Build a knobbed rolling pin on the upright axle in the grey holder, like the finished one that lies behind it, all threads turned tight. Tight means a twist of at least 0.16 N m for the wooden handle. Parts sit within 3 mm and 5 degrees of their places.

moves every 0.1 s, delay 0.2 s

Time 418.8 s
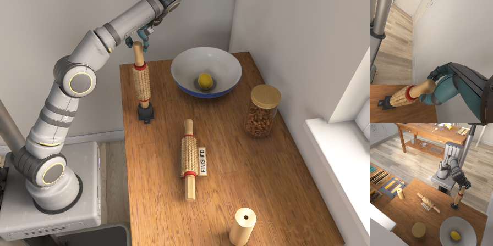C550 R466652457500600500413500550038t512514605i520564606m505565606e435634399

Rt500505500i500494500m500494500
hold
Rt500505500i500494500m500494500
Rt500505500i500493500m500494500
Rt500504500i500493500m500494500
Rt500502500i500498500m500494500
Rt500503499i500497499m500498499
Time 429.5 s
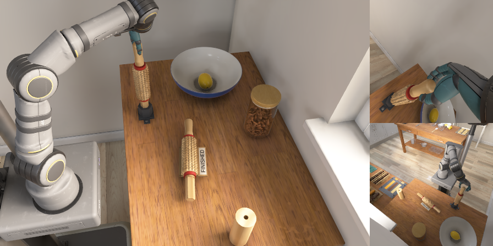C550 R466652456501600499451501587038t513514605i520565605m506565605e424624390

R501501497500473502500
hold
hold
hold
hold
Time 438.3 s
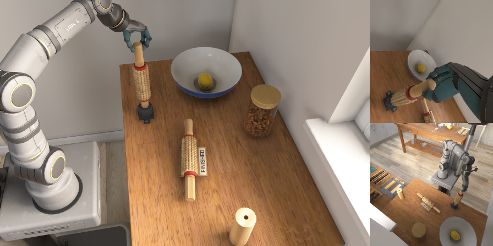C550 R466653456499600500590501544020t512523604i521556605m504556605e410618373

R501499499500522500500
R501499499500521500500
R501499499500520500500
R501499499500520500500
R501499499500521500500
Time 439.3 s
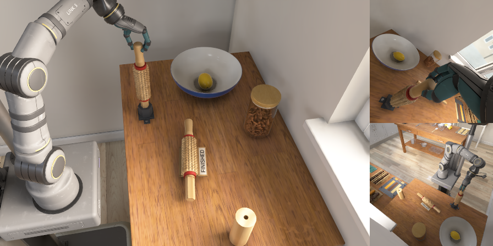C550 R466653456500600500598500482020t513524604i521557605m504555605e412621386

R501499499500521500500e501510523
R501499499500521500500
R501499499500521500500
R501499498500520500500
R501499498500520500500
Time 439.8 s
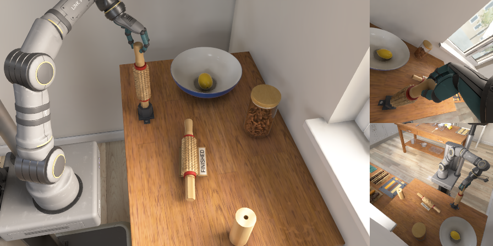C550 R466653457500600500589500454020t513523604i519557605m504555605e413624395

R501499498500521500500
R501499499500519500500
R501499499500514500500
R501499498500510500500
R501499498500499500500
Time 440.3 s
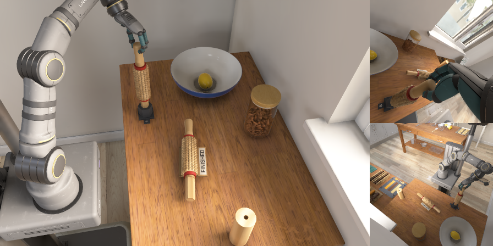C550 R466653457500600500573500432020t509523604i519556605m504556605e415629403

hold
hold
hold
hold
Rt508526490i499487496m500488495
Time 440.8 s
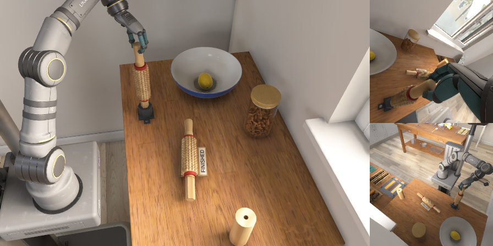C550 R466653457500600500574500433021t510523604i520556605m504556605e415629403

Rt503511498i499495499m500495499
Rt500499500i500501500m500501500
Ri499501500m500501500
Rt500499500i500502500m500502500
R500500499t500499500i500502500m500502500
Rt501495500i500505500m500505500
Rt502490500i500509500m500508500
Rt503493500i500507500m501507500
Ri500504500
Rt501500500
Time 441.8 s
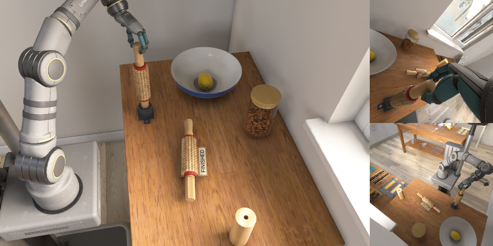C550 R466653457500600500574500433036t511514605i519564606m504563606e415629403

hold
Rt501501500
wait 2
R501499499500496500500t500501500i501499500m500499500
R501498498500488500500
R501498498500469500500
R501499498500451501500i500499500
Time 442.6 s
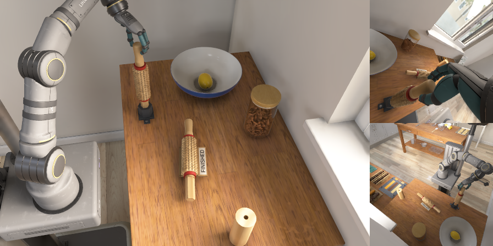C550 R466653457500600500577500436039t513513605i520565606m505565606e415628401

R500499499500437500500
R500499499500432500500
R500499499501430500500
R500499499501429500500
R501499499501429500500
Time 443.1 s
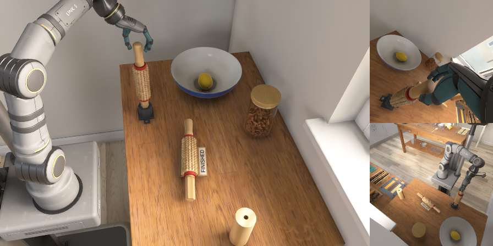C550 R466653456499600499599501515038t513514605i520565606m505565606e411619379

R501499499501430499500
R503498499502430499500
R503498499502430500500
R503497499502430500500
R502498500502429500500
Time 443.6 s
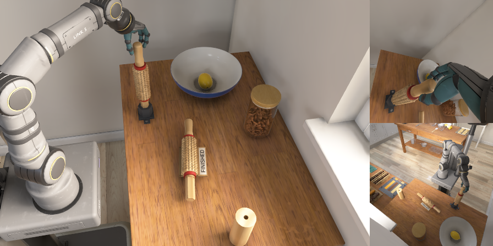C550 R466653456500600498539502592038t513514605i520565606m505565606e411618371

R502498501502429500500
R501499501502428501500
R501499500501428501500e549534557
R501500499500432501500
R501501498500451501500
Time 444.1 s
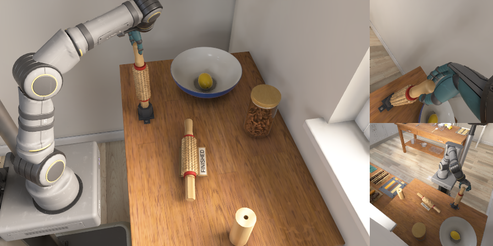C550 R466652457501600500443501582038t513514605i520565606m505565606e424625390

hold
R501501497500490501500
hold
R500500499
hold
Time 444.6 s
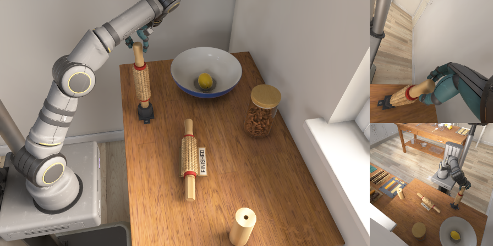C550 R466653456500600501414500550038t513514605i520565606m505565606e434634399

Rt500505500i500494500m500494500
hold
Rt500505500i500494500m500494500
Rt500505500i500494500m500494500
Rt500505500i500494500m500494500
Rt500505500i500494500m500494500
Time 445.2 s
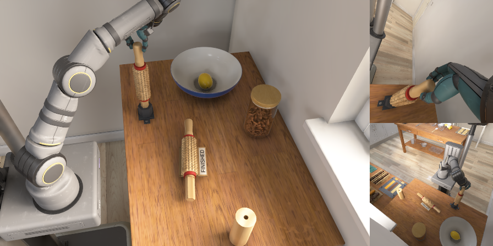C550 R466653457500600500414500550028t513518605i520559606m505559606e434634399

Rt500506499i499496499m500497499
Rt501518494i498491497m500492496
Rt503530488i498486494m500487493
Rt504532486i498484494m499485493
R501499498500503500500t504532486i498483494m499484493
R500499498500510500500i497483494
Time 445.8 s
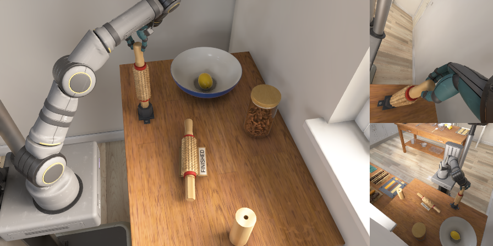C550 R466653457500600500414500550020t513522604i521555605m505555605e434634399

R500499498500516500500
R500499498500519500500t504531487
R501499498500520500500
R501499499500521500500
R501499499500519500500
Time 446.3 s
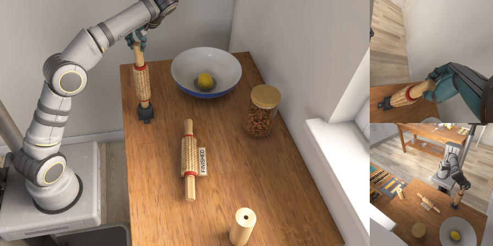C550 R466653456500600500425500566020t509523604i522554605m505556605e429629395

R501499499500514500500t510531487
R502499499500510500500
R502499499500508500500
R502499499500508500500t513531487m499482492
R501500499500499500500
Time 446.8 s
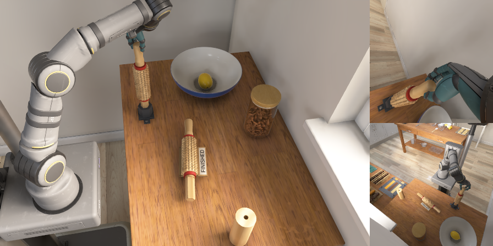C550 R466653456500600500440500580019t507523604i522553605m505556606e425625391

Rt514531487
hold
Rt514531486i495484494
hold
R501499499500501500500
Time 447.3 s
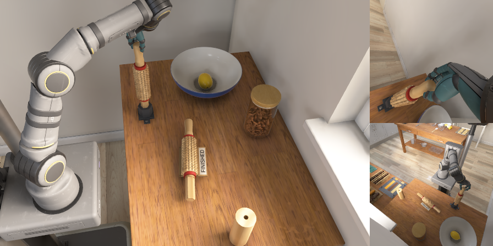C550 R466653456500600500439500579019t508523604i522554605m504556606e425625391

R501499499500504500500
R501500499500507500500t514532486i497482493
R501500499500507500500
hold
hold
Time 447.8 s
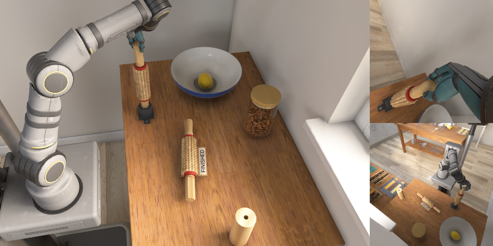C550 R466653456500600500442500582020t509523604i520554605m504555606e424625390

hold
Rt511523492i498487496m501488495
Rt503507499i499496499m500496499
Rt500499500i500501500m500501500
Rt500499500i500501500m499501500
Rt500499500i500502500m500502500
Rt501498500i499502500m500502500
Rt501494500i499506500m500506500
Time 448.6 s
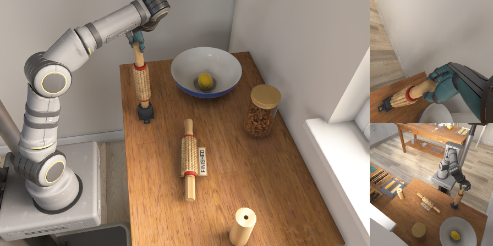C550 R466653456500600500444500583024t509520604i520557606m504557606e424624390

Rt503491500i499510499m501509499
Rt503493500i500508499m501507499
Rt502497500i500504500
Rt501500500i501500500m501501500
hold
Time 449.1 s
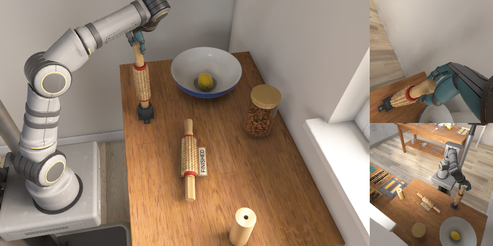C550 R466653456500600500444500583041t512513604i520566605m505566605e424624390

Rt501500500
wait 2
R501489499500503500500t500497500i500504500m500503500
R500478498500507500500t500491500i500509500m500509500
R499471495500510500500t500486500i500514500m500514500
R496470491500512500500t500483500i500517500m500517500
R488472481500514500500t500483499i499513500m500516500
R481476471500517500500
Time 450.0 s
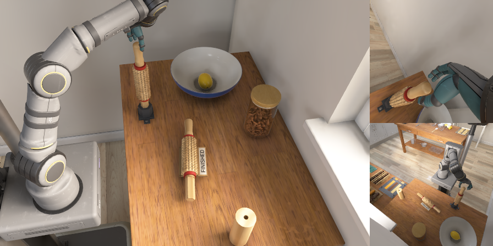C550 R466646456500600500451500587060t512503605i520576605m506576605e423624388

R475481462501518500500i500505499
R474486459501518500500
R477490464500515500500
R482493472500511500500
R490496483
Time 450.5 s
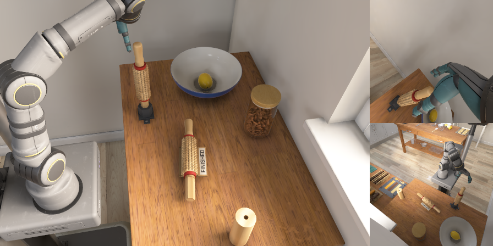C550 R457638443500600501473499596081t512490603i520588605m506589605e411618369

R496498492500503501500
hold
hold
hold
hold
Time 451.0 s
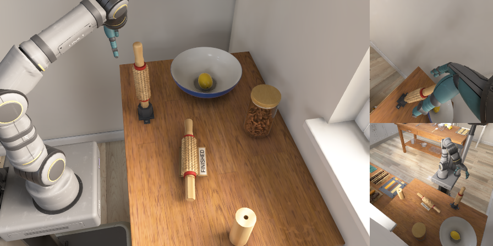C550 R454637438499600501481499598081t512490603i520588605m506589605e408618363

hold
hold
hold
hold
hold
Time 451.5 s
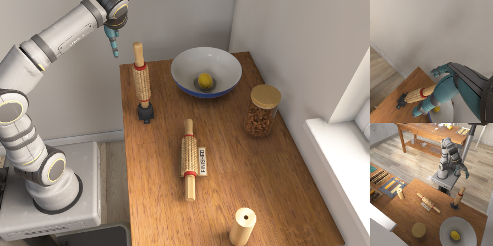C550 R454637438499600500481499598081t512490603i520588605m506589605e408618363

hold
hold
hold
hold
hold
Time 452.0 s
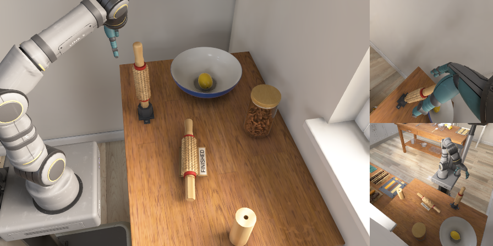C550 R454637438499600500481499598081t512490603i520588605m506589605e408618363

done
